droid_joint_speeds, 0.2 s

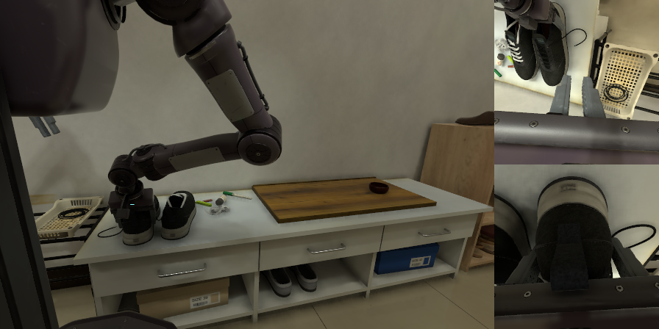R joints 17 37 -67 106 -15 -66 83, 394 -82 446, 42 2 -91, -4 100 0, 81. L joints 83 53 -77 114 -81 9 152, 433 122 724, 0 -34 -94, 1 94 -34, 14. Torso joints 471. Base. Camera -331 -235 808, 93 -25 -25, -25 -97 2

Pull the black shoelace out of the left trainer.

[0.00, 0.00, 0.00, 0.00, 0.00, 0.00, 0.00, 0.35, 0.00, 0.00, 0.00, 0.00, 0.00, 0.00, 0.00, 0.87, 0.000, 0.000, 0.000, 0.00]
